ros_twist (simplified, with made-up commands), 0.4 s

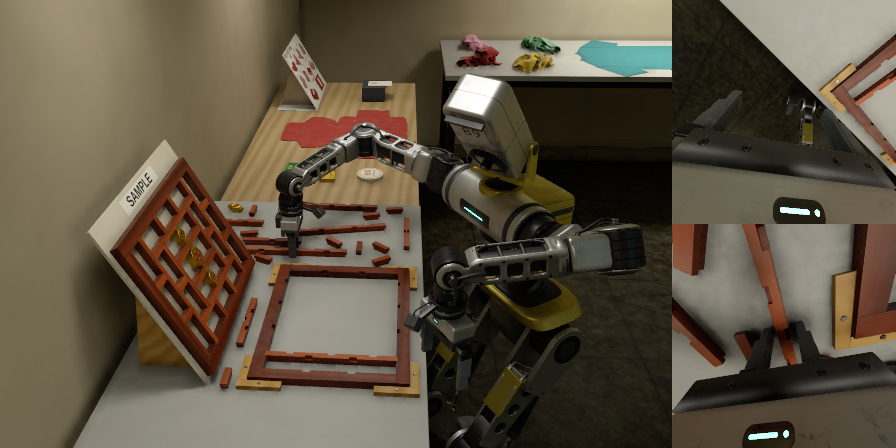R 417 -422 16, 0 0 -100, 50 87 0, 33. L 412 351 179, 0 0 -100, 0 -100 0, 110. Base. Camera 1000 1195 1028, -36 -80 -48, -91 42 -2

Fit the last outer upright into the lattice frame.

right_twist: {linear: {x: 0.000, y: 0.000, z: 0.000}, angular: {x: 0.00, y: 0.00, z: 0.00}}
right_gripper: {position: 0.000}
left_twist: {linear: {x: 0.000, y: 0.000, z: 0.000}, angular: {x: 0.00, y: 0.00, z: 0.00}}
left_gripper: {position: 0.110}
cmd_vel: {linear: {x: 0.000, y: 0.000}, angular: {z: 0.000}}
